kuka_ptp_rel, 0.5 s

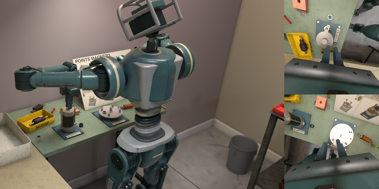R joints 89 30 -105 127 -117 72 71, 358 -46 1009, 25 15 -96, 51 -86 0, 30. L joints 82 57 -98 124 -102 81 -22, 362 209 995, 0 0 -100, -100 1 0, 12. Torso joints 510. Base. Camera -1000 973 1891, 65 -61 -46, -64 -76 11

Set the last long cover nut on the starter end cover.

L: PTP_REL {A1 0.29, A2 -4.62, A3 1.69, A4 -2.39, A5 1.39, A6 1.74, A7 22.61}
L: GRIP(0.4)
